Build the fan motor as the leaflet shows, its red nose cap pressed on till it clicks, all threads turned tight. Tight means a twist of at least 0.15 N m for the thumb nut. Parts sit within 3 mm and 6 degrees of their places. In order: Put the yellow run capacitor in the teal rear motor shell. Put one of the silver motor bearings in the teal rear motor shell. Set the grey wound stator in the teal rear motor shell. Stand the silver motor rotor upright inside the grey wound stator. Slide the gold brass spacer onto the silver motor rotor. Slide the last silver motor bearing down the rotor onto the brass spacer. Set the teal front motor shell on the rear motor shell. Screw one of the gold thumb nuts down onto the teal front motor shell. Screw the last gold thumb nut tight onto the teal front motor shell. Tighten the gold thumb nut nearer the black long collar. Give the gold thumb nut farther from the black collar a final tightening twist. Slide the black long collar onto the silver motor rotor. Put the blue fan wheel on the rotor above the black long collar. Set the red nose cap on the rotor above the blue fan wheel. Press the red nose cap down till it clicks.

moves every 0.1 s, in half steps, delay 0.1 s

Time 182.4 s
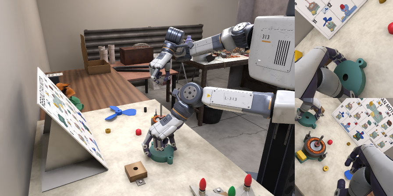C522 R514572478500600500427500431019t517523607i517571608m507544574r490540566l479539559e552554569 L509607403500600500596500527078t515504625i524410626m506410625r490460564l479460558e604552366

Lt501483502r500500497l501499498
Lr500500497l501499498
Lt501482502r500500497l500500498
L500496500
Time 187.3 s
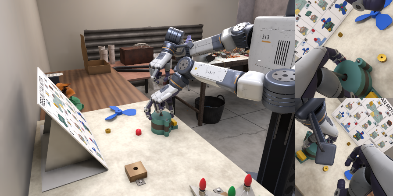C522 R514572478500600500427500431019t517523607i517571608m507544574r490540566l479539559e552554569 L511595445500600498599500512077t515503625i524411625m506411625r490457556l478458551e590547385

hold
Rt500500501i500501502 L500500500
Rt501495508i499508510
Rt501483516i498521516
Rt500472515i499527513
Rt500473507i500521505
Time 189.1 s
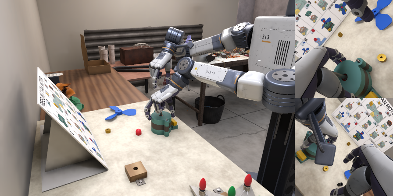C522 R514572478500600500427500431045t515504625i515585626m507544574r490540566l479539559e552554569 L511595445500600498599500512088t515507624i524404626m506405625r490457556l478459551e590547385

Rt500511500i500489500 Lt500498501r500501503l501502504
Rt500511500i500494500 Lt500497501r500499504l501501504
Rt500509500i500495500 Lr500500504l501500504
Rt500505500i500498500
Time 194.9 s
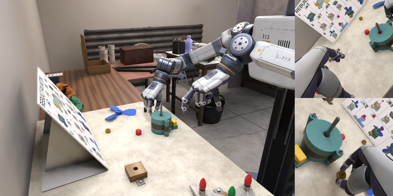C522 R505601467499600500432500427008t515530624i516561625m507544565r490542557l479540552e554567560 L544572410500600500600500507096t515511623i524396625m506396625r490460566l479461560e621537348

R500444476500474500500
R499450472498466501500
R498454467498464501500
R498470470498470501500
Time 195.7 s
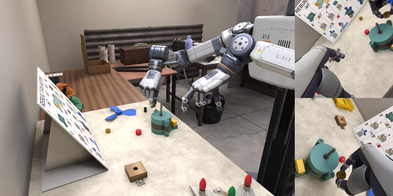C522 R504587457499600499460499408008t515530624i516561625m507544563r490542556l478541551e546561552 L544572410500600500600500507096t515511623i524396625m506396625r490460566l479461560e621537348

R501500502
hold
hold
hold
R504502499
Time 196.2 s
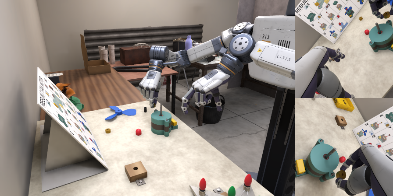C522 R504588457499600499460498408008t515530624i516561625m507544563r490542556l478541551e546562552 L544572410500600500600500507096t515511623i524396625m506396625r490460566l479461560e621537348

R510504497501500502500
R512504495
R509504495
R507506496500500503500
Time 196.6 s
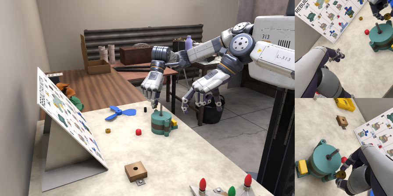C522 R506588456498600500460499408008t515530624i516561625m507544563r490542556l478541551e547562552 L544572410500600500600500507096t515511623i524396625m506396625r490460566l479461560e621537348

R507508496
R506508498
R503510500
R500512500
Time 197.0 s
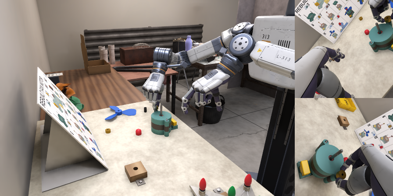C522 R507590456497600499460498408008t515530624i516561625m507544563r490542556l478541551e547563552 L544572410500600500600500507096t515511623i524396625m506396625r490460566l479461560e621537348

R500510500
R500506500
R500500500
hold
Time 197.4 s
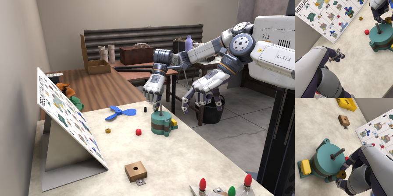C522 R507591456496600499460498408008t515530624i516561625m507544563r490542556l478541551e548564552 L544572410500600500600500507096t515511623i524396625m506396625r490460566l479461560e621537348

hold
hold
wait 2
R499500498500522500500t502513497i502487496m499501500r500501499l500501500
R500500500499546498500t502514497
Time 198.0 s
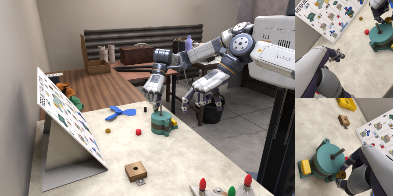C522 R507591456497600500458498409008t515530624i516561625m507544563r490542556l478541551e548563552 L544572410500600500600500507096t515511623i524396625m506396625r490460566l479461560e621537348

R500502500499566498500t502514496
R500502500497580500500i502486495
R500502500497586500500
R500502500497586500500
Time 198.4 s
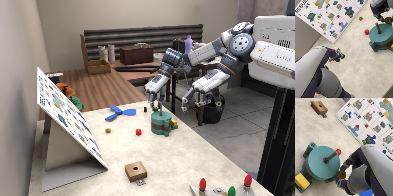C522 R507591456497600499419497441008t515531624i516562625m506545563r490543556l478542551e548567549 L544572410500600500600500507096t515511623i524396625m506396625r490460566l479461560e621537348

R500500500500586500500
R502500499500586500500
R502500499499586498500
R502502499499576498500t502510498i501489497e500508426
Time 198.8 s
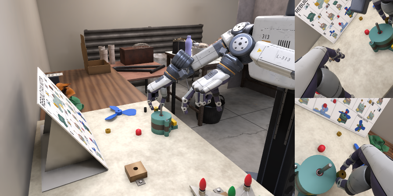C522 R507591456497600499400497501008t515531624i516562625m506545563r490543556l478542551e548572535 L544572410500600500600500507096t515511623i524396625m506396625r490460566l479461560e621537348

R502502499500528500500t501503499i501496499
R502500499503472500500t500499500i500501500
R501502502504430499500t500497500i500503500
R501502502504406499500t500496500
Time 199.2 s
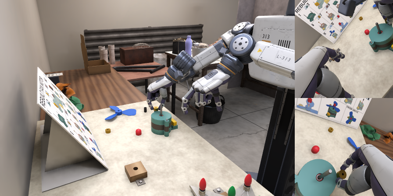C522 R507591456497600500400497507010t515530624i516564626m506545563r490543556l478542551e548573530 L544572410500600500600500507096t515511623i524396625m506396625r490460566l479461560e621537348

R500500500503394500500t500497500
R500498500501390502500t500499500i500502500m500500502r500499501l500499501e501466584
R500498500501390502500m500501504r500499502
R498498501502398499500t500505500i500495500m500499511r500498510l501497509
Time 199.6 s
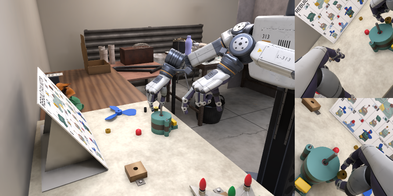C522 R507591456497600501423498436014t515527624i516566626m506545564r490542556l478541551e548568547 L544572410500600500600500507096t515511623i524396625m506396625r490460566l479461560e622537348

R498498501500428500500l501498508
R497498500498462501500i500494500m500499506
R499498498499490498500i500497499
R500498500499508498500t500508498i501492497m500500498r500500499l500500499
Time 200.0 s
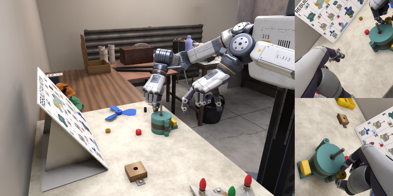C522 R507591456496600500458498409009t515529625i515562626m506544574r490541566l479539559e548563552 L544572410500600500600500507096t515511623i524396625m506396625r490460566l479461560e622537348

R500500500497528500500t501514496i502487495m500500497r500500497l501500497
R498500501497548500500t501515495i502487495m500500497
R498500501499576498500i502487496m500500497r500500497l501501497
R500500500499598498500t501514496m500500497r500500497
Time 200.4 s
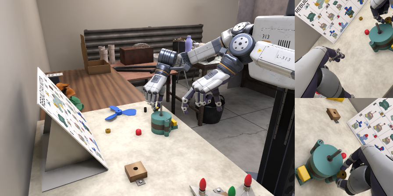C522 R507591456497600499436498424007t515531624i516561625m506544571r490541563l479539557e548565552 L544572410500600500600500507096t515511623i524396625m506396625r490460566l479461560e621537348

R500500500497608500500i502486496m500500497l500500498
R498500501497610500500m500500497r500500497l500500498
R500500500498610501500
R500498500500598500500t501510498i502489497m500500498l500500499e497512405
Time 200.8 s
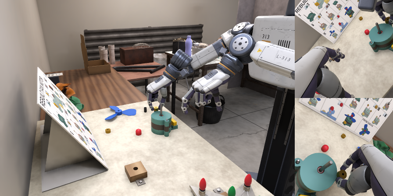C522 R507591456497600499400497492007t515531624i516562626m506544567r491541559l479540554e548571538 L544572410500600500600500507096t515511623i524396625m506396625r490460566l479461560e621537348

R503498500500544500500t500503499i500496499m500500501r500500501
R501500502503478500500t501499500i500501500l500500501
R501500502503430500500t501497500i500503500
R501500502503404500500t500497500i500503500
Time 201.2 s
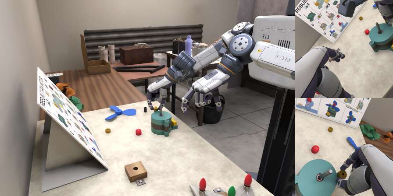C522 R507591456497600500400497508009t515530624i516564626m506544568r491540560l479540554e548572529 L544572410500600500600500507096t515511623i524396625m506396625r490460566l479461560e621537348

R501500502503392500500e500470595
R500500500503392500500i500503500m500500501r500500502l500500501
R500498500502392499500m500499503l500500502
R500498500500396500500t500505500i500493499m500499506r499500505l500499505
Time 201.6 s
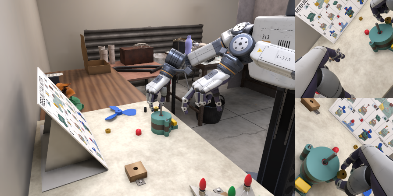C522 R507591456497600501423498437013t515527624i516567626m506544569r491540561l479540555e548567547 L544572410500600500600500507096t515511623i524396625m506396625r490460566l479461560e622537348

R497496500498426501500t500504500i500494499
R497498500497462500500t500504501i500494500r500500503
R499500498499488498500t500502500i500498500
R500500500500508500500t500508498i501493498m500500499r500500499l501500499
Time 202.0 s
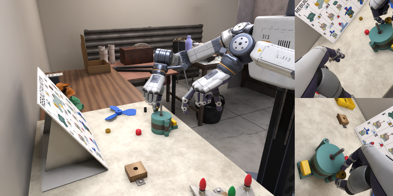C522 R507591456497600500458498409009t515529625i516562626m506543574r490540566l478539559e547563552 L544572410500600500600500507096t515511623i524396625m506396625r490460566l479461560e621537348

R500500500500530500500t501514496i502489496m500500497r500500497l501500497
R500500500497550500500t501511497i501492497
R500500500497574500500t501510497i501492497m500500497r500500497l501500497
R500500500497596500500m500500497r500500497
